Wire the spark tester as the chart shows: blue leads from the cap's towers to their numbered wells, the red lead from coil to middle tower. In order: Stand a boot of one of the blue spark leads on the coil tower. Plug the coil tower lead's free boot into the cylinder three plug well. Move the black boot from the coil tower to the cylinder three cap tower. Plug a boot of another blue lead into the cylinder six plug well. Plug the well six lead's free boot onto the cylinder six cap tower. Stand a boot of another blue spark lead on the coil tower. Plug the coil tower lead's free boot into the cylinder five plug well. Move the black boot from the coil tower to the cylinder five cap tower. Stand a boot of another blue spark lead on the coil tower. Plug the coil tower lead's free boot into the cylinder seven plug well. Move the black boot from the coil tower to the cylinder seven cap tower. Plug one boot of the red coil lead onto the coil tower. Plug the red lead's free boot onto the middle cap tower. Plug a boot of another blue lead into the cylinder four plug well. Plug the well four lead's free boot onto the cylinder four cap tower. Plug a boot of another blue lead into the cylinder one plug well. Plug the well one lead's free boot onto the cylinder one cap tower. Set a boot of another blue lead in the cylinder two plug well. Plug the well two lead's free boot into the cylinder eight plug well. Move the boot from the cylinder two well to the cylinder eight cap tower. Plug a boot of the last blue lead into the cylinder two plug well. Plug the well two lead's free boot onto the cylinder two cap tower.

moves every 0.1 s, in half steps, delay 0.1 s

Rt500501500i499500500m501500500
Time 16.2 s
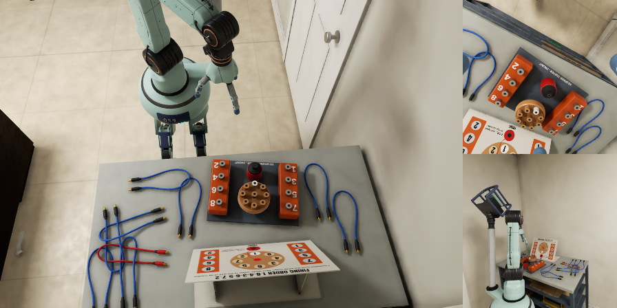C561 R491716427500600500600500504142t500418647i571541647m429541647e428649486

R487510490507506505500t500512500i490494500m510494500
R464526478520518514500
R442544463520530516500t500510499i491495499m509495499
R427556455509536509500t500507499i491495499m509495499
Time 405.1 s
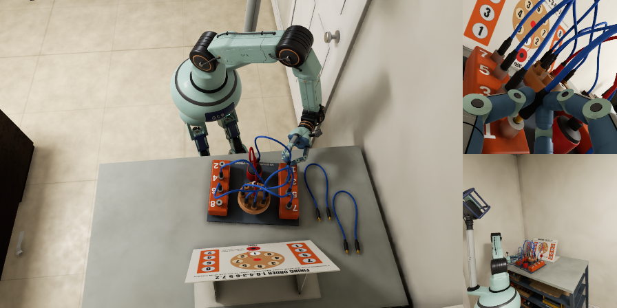C561 R552778398453498412413483547006t500486646i506508644m496508643e550699460

hold
hold
Rt500530480i470478470m526480474
Rt500533476i467477464m529478468
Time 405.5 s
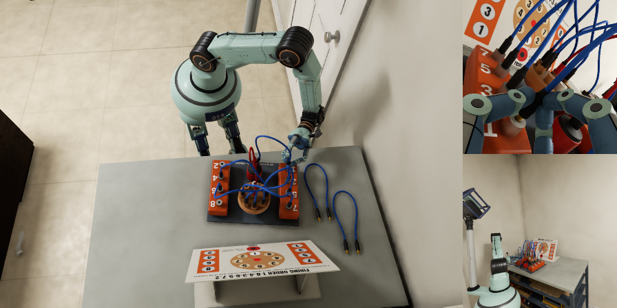C561 R552779398453498412413483547006t500486646i506508644m496508643e550700460

Rt500536472i465475459m531476463
hold
Rt500536473
hold
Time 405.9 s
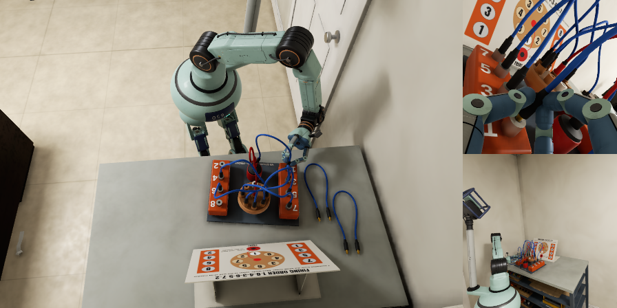C561 R552779398453498412413483547006t500486645i506508644m496508642e550700460

R500502500
R498508500
R498512500
R500512500
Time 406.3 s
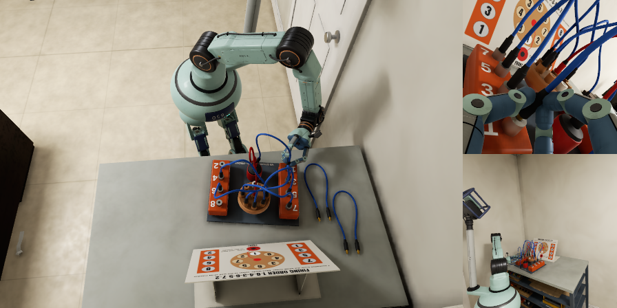C561 R552780398453498412413483547006t500486645i506508644m496508642e550700460

R500514500
R500516500
R498518500
R498516500
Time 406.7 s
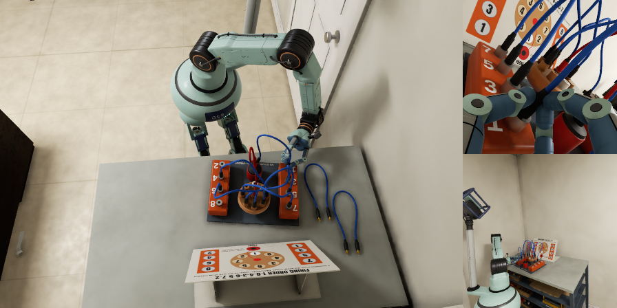C561 R552781398453497412413484547006t500486645i507508644m497508642e551702460

R498518502
hold
hold
hold
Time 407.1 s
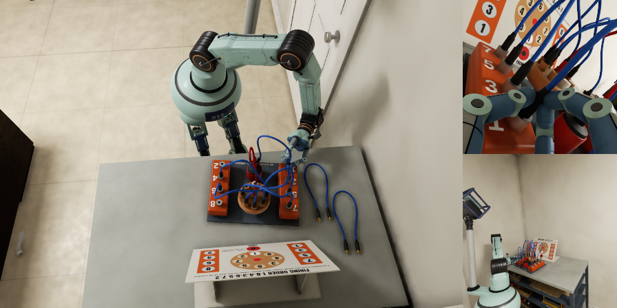C561 R552782398453497412413484547006t500486645i508508644m498508642e551703460

R498508502
R498502502t500528481i470479471m525481474
R498500502t500511495i488492493m510493493
Rt500499500i501501500m500501500
R498502500t500497500i503502500m498502500
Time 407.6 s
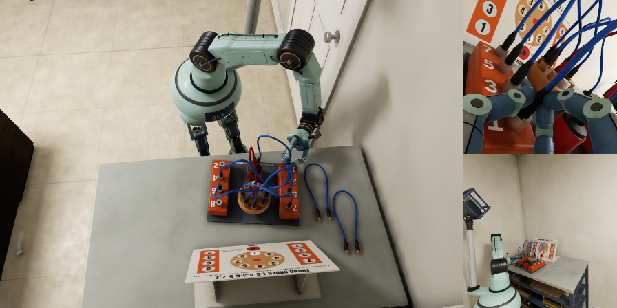C561 R552781398453498412413484546007t500485646i507508645m497508643e551702460

Rt500496499i504502500m497503500
Rt500495500i507502501m491503502
Rt500494500i507501501m489502503
Rt500498501i506501501m490501503
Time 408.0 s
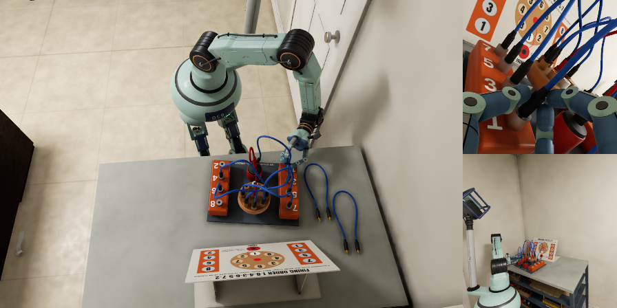C561 R551782398453498412413483547017t500480646i512510645m493510643e551702460

Ri504500501m493500502
hold
R502500502
R507498515
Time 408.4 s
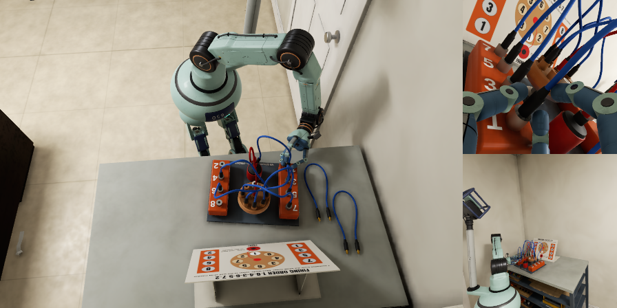C561 R552782398453498412413483547026t500478647i518511646m483511646e551702460

R515496530m499500500
R522494542499500494500
R521490548497500486500
R512488541495500473500
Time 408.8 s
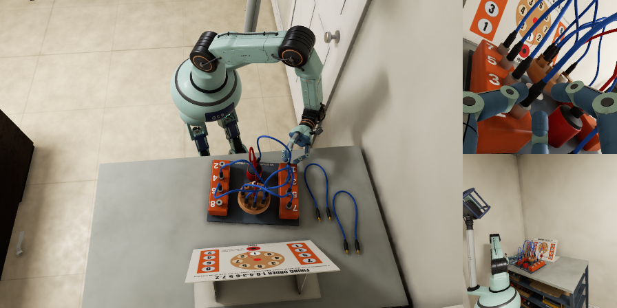C561 R554781404453499412413485546027t500478647i518511647m481511646e553701464

R501490530492502459500t500497500i503502500m497502500
R492490521489502447500
R488490515488504442500
R487490513488506442500
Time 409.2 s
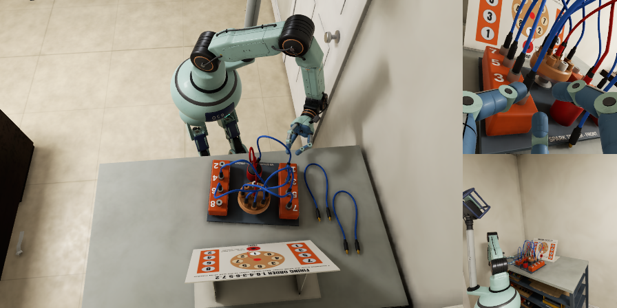C561 R555779411454507412413514547032t500476647i520512647m479512646e551694469

R487490513488508441500
R487490513490510441500
R487490513490512441500
R487490513490514441500
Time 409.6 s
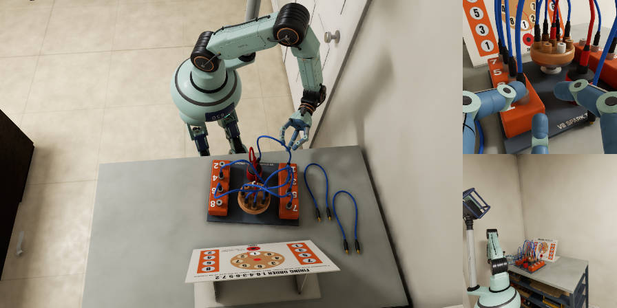C561 R552777414455520413431554548034t500475647i521513647m478513646e545686471

R487490513490516443500
R487490513490518443500
R487490513490518443500
R487490511489520445500
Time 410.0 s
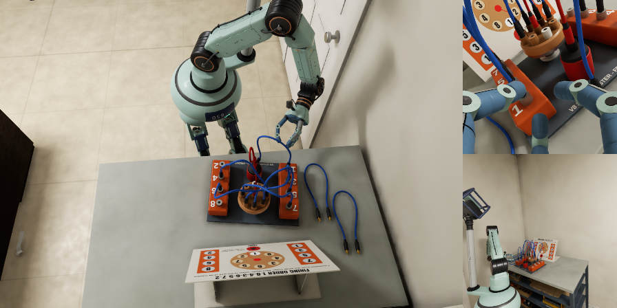C561 R549775417457532416467581548034t500475647i521513647m478513646e538677473

R487490511491520447500
R491494507495514467500
hold
hold
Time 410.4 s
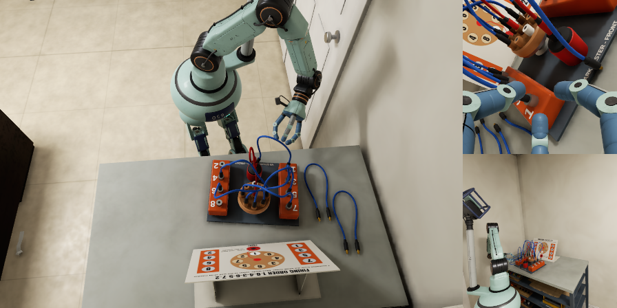C561 R547773419460542419504589544034t500475647i521513647m478513646e532671475

R495496506498510478500
R489492511495522453500
R485490513491526447500
R487490513491528447500
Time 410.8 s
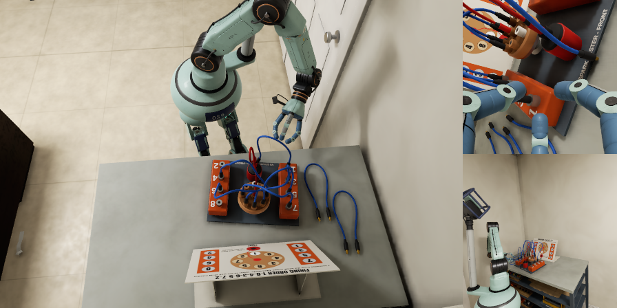C561 R546773420461548421524588541034t500475647i521513647m478513646e528668475

R487490513493530447500
R485490511495532449500
R485492509495534449500
R485494509495536449500
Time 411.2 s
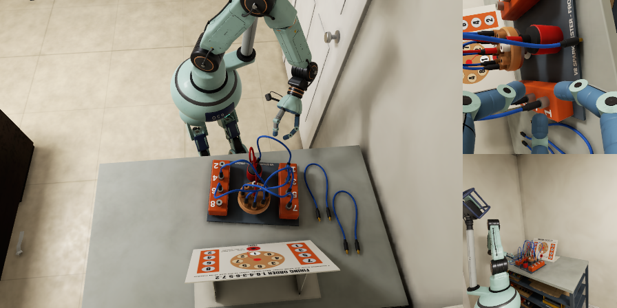C561 R543771423465558426564572527034t500475647i521513647m478513646e519662477

R485496505497536451500
R486496501499536454500
R484498498499538454500
R482500498498540456500
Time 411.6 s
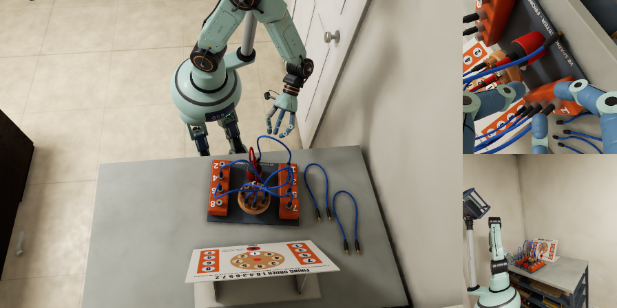C561 R540770425470568434590543503034t500475647i521513647m478513646e509657478

R484500498498542458500
R484500498498544456500
R484500498500544458500
R482500498502544460500
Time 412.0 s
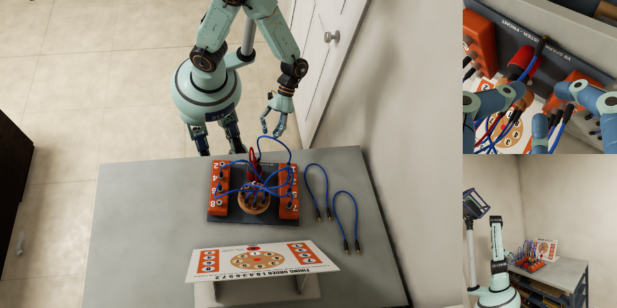C561 R536771425475577441596511472034t500475647i521513647m478513646e502654479

R484500498502546460500
R484500498502548460500
R482500498504548464500
R482500498505548466500
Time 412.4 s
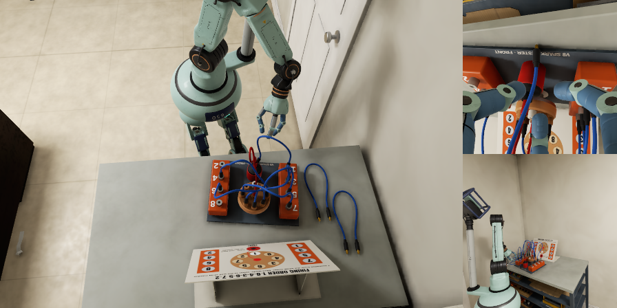C561 R533771424481585450579484441034t500475647i521513647m478513646e494652480

R484502498505550466500
R484500496505552466500
R482500496507552469500
R484500498507550471500
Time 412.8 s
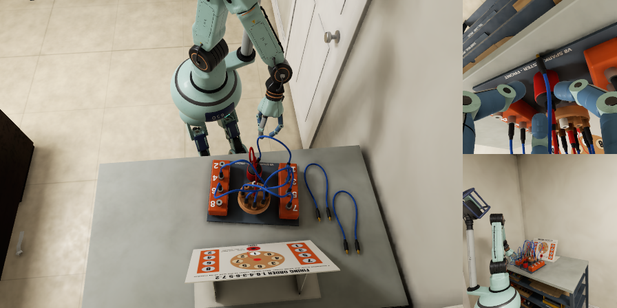C561 R529771424486591460545470416034t500475647i521513647m478513646e489651482

R486502499506544477500
R490500499506534482500
R494500499503518490500
R498500500502506496500
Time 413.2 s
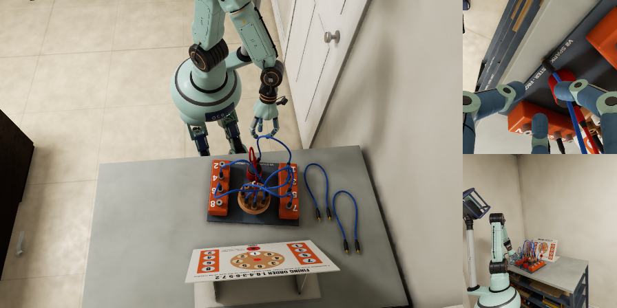C561 R527771424492595469509469405034t500475647i521513647m478513646e486650484

hold
R500500500
R500504498
R501520492498502502500
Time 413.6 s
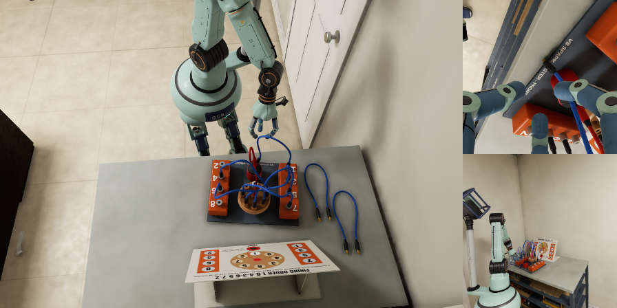C561 R526771424493595470506470405034t500475647i521513647m478513646e486650484

R502540482494502503500
R503558472491502505500
R501566468491502505500
R499564468493502505500
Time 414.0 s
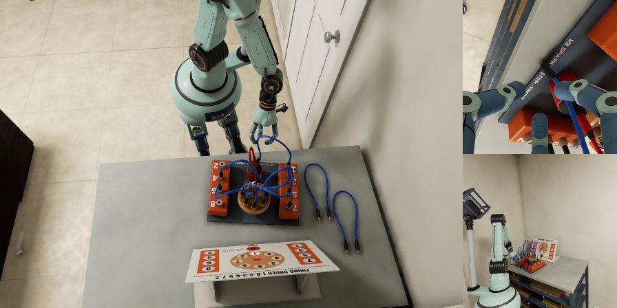C561 R527779420490594466506467406034t500475647i521513647m478513646e493653477

R497556468496502504500
R497544470
R494536475
R494528481
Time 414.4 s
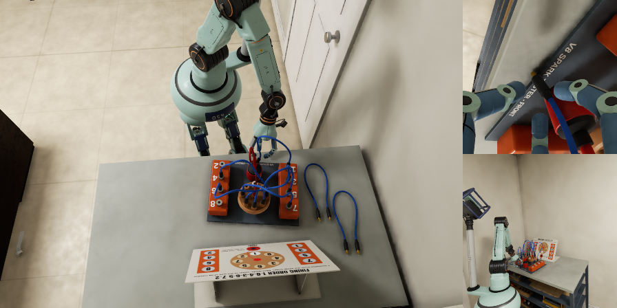C561 R526792413487592464505464407034t500475647i521513647m478513646e503659466

R497520488
hold
R500502500
hold
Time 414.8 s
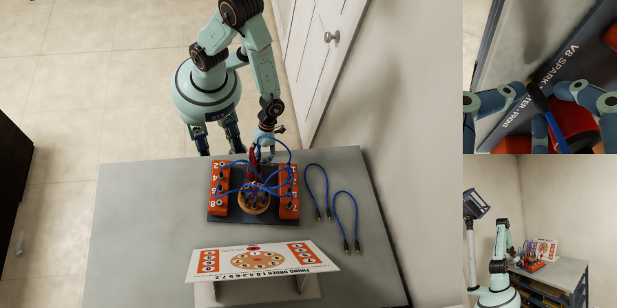C561 R525796410487592464505464407034t500475647i521513647m478513646e505662461

hold
R497502494513502495500t500505500i496497500m504498500
R495504489525504490500t500511500i491494500m509495500
R499502490519502492500t500511500i490494500m510494500
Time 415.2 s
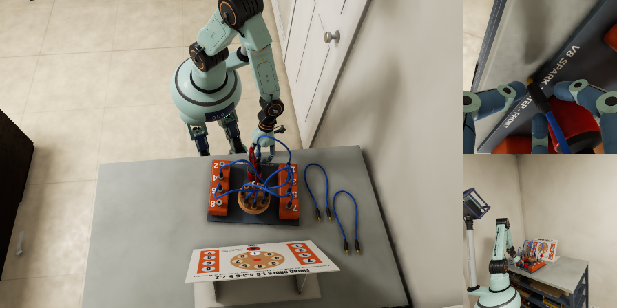C561 R525797410488594467504467406032t500476647i521512647m479512646e505662461

R500500496t500505498i494496497m506497498
Rt500503497i495497496m504498497
Rt500508497i492495496m506496497
Rm507496498
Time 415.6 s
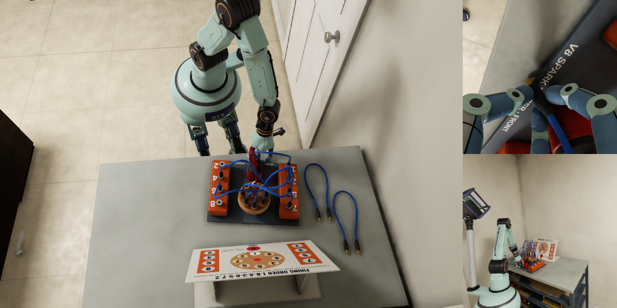C561 R525797409491596475502475403015t500484646i513508646m487507646e503662459

Rt500509497i492495497m507496497
Rt500509496i490494495m508495496
Rt500510496i489493495m509495495
Rt500510495i488492493m510494494
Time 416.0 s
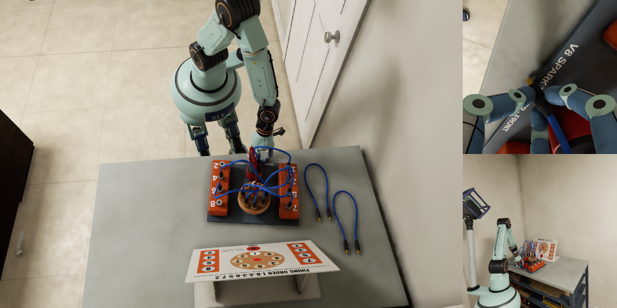C561 R525797409491596475502475403012t500486646i512507646m489506645e503662459

R500494500t500511495i488492493m512494494
R500486502t500512494i487491492m513493493
R500480504t500513494i486491492
R499474506i484490491m514493492
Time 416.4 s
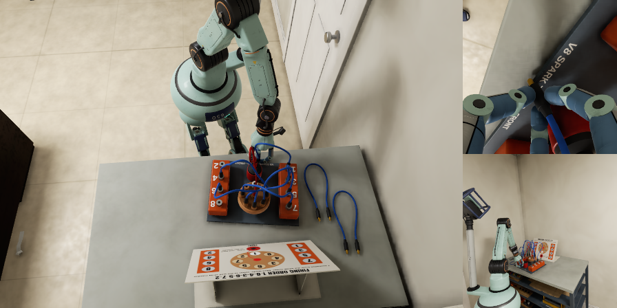C561 R525795410491596475502475403011t500486646i512507646m489506645e502661460

R501470506t500514493i483490490m515493491
R501468506t500514492i482489489m516492490
R500478504t500515492i481489488m517491490
Ri480488487m518491489
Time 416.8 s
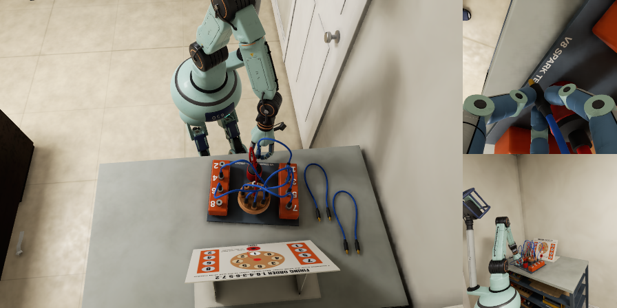C561 R525789411491596475502475403010t500487646i512507646m489506645e499658465

R500500500t500516491i479487486m519491488
Rt500517490i478487485m519490487
R500498500t500518490i477486484m520490486
R500486500t500518489i476486483m521489485
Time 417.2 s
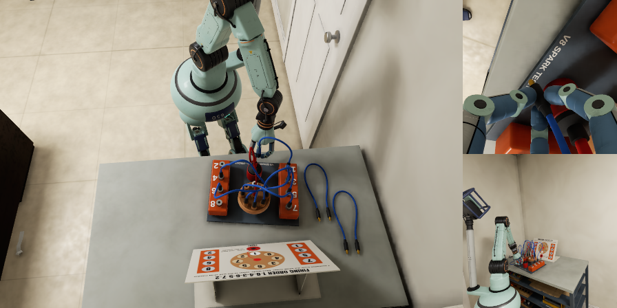C561 R525788411491596475502475403010t500487646i512507646m490506645e499657466

R502468498498502500500t500519489i475486482m522489485
R509446495496506500500t500520488i474485481m522489484
R515426489494512499500i474485480m523488483
R525424474490514497500t500521487i473484479m524488482
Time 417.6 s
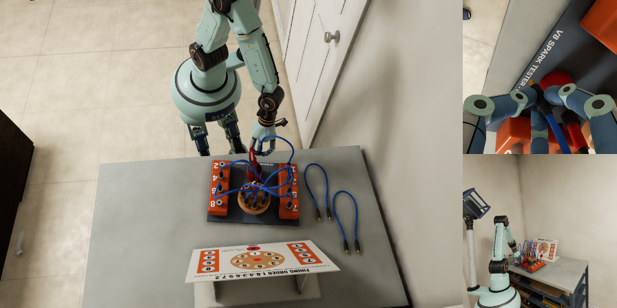C561 R525783411491596474501474403009t500488646i512507646m490505644e496655470

R533432455490514497500i472484479m525488482
R523450434490514497500t500522486i471483478m526487481
R502468418490514497500t500523485i470483476m526487480
R480482416492512497500i469483475m527486479
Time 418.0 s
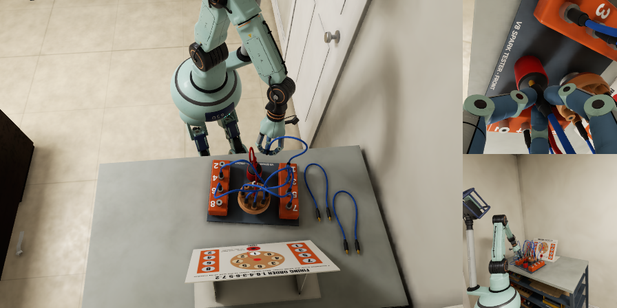C561 R531767401490594468489467406009t500488646i512506646m490505644e494654473

R466492418492510497500t500524484i469482474m528486478
R461500432492508499500i468482473m529486477
R461504446494506499500t500525483i467482472m529484475
R464506460496504500500
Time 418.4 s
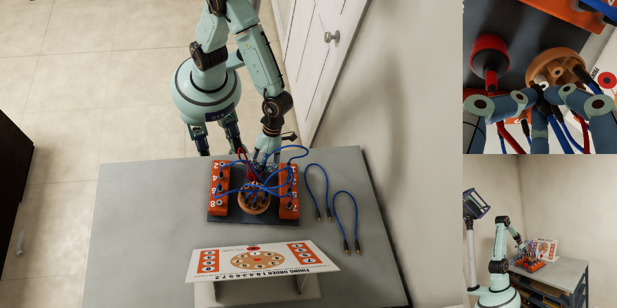C561 R525764384489593464481463409008t500488645i512506646m491505644e495657466

R471504469496504500500t500527482i466481471m530483474
R482502482t500527481i465481469m531483473
R493502493
hold
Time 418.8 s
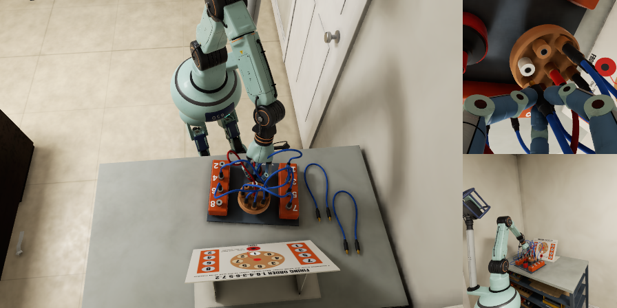C561 R519765377488592463479461410008t500489645i512506646m491505644e494658463

hold
R504504504496500498500
R509510507492500497500t500527481i465480469m531482472
R509516509492500497500
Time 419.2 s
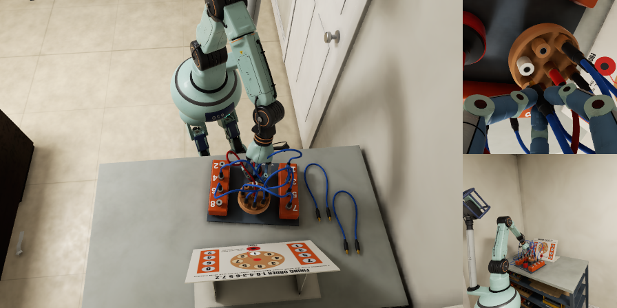C561 R519766377488592461478460411008t500489645i512506646m491505644e494658463

R509520507494500497500
R504516502
R498512500
R494508497
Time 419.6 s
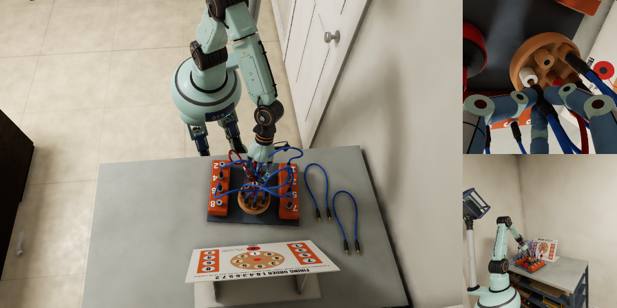C561 R521769378489590458478456413008t500489645i512506646m491505644e495658463

R494506495
R498506498
R500506500
R502506502
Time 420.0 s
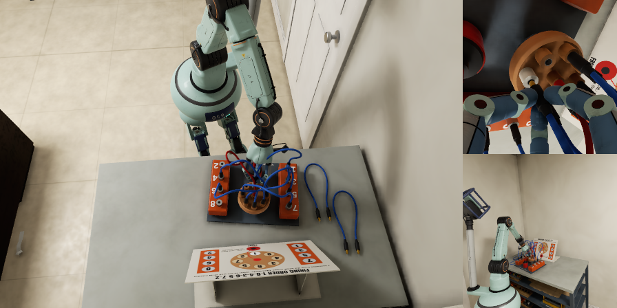C561 R520771377489590458478456413008t500489645i512506646m491505644e495658462

R500506502
R500506500
hold
hold
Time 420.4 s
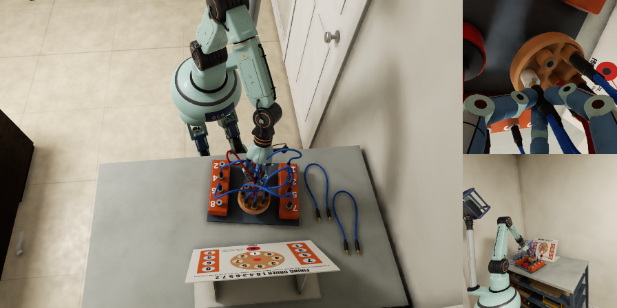C561 R520772377489590457478456413008t500489645i512507646m491505644e496659462

R500496500t500528480i464480467m532482471
R500490500
R500490500
R500494500
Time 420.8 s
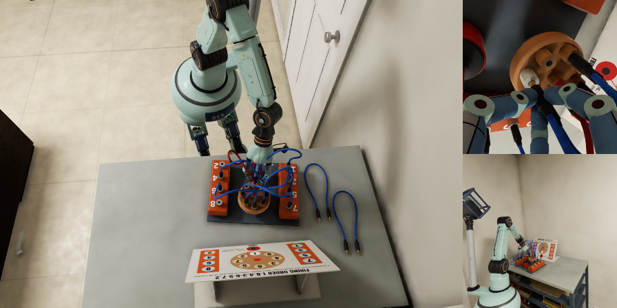C561 R520771377489590458478456413008t500489645i512506646m491505644e495658462

R498496498
R496498498
R498502500
R500506500
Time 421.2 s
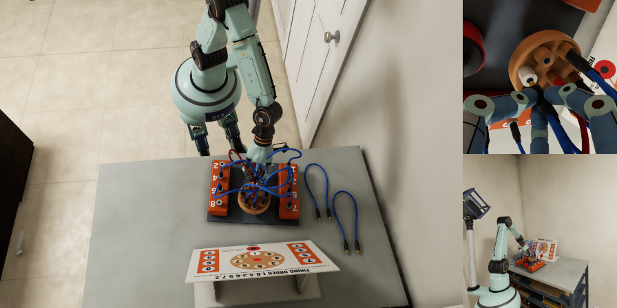C561 R520770377489590458478456413008t500489645i512506646m491505644e495658463

R500508500
R500510500
R500510500
R500510500
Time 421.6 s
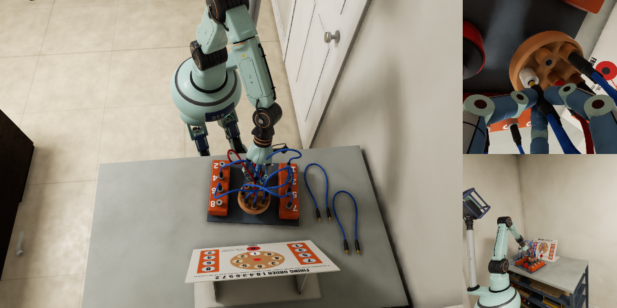C561 R520771377489590458478456413008t500489645i512506646m491505644e496659462

R500508500
hold
R500504500
hold
hold
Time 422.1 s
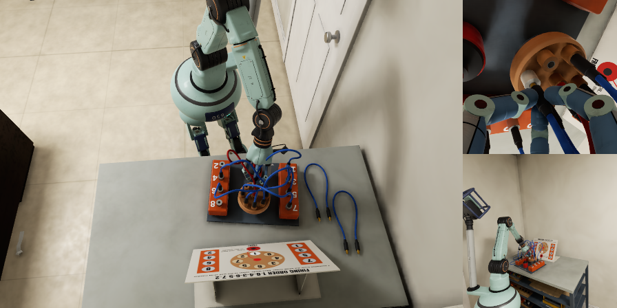C561 R520772377489590458478456413008t500489645i512507646m491505644e496659461

R500510500
R500516500
R500518500
R500520500
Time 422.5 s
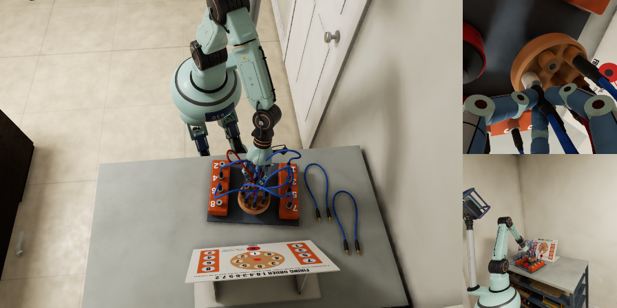C561 R520774377489590457478456413007t500490644i512507646m491506644e496659461

R498524500
R498526500i463478466m532481470
R500524500
R500530500t500527480i463477464m533480468
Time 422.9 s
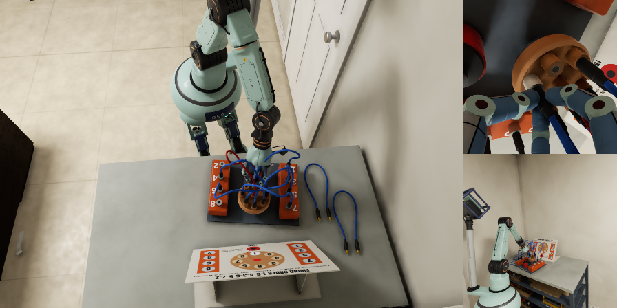C561 R519775377490590457478456413007t500491644i512508646m491507644e497660460

Rt500527480i462476463m534479467
Rt500526480i461475460m536479465
Rt500527479i460474457m537478462
Rt500527478
Ri459474456m537478461
R498514498
